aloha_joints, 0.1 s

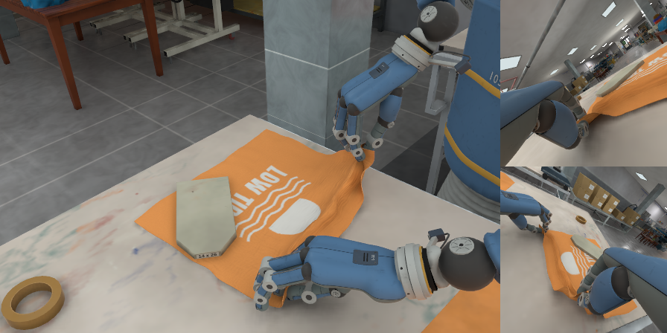R joints 142 -12 52 101 100 49 -74, 587 167 116, 0 0 -100, 100 -4 0, 0, tips 27 73 196, 37 93 200, 7 88 198, -22 83 193. L joints 99 66 60 87 3 -5 -93, 847 467 12, 49 -18 -85, -76 40 -52, 9, tips 35 -88 186, 39 -109 202, 7 -138 199, -22 -139 194. Torso joints 120. Camera 1019 1027 737, -14 -81 -58, -98 21 -6
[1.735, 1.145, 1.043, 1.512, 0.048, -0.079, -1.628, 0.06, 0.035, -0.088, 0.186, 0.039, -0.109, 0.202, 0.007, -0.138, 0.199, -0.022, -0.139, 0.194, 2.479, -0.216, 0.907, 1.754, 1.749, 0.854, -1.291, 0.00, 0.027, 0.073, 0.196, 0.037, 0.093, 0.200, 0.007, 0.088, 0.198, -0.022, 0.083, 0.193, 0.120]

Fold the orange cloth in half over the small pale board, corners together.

[1.731, 1.146, 1.046, 1.513, 0.047, -0.079, -1.630, 0.00, 0.035, -0.091, 0.185, 0.038, -0.097, 0.199, 0.007, -0.138, 0.199, -0.022, -0.138, 0.194, 2.479, -0.216, 0.907, 1.754, 1.749, 0.855, -1.291, 0.00, 0.030, 0.096, 0.187, 0.036, 0.075, 0.194, 0.007, 0.083, 0.196, -0.022, 0.083, 0.193, 0.120]
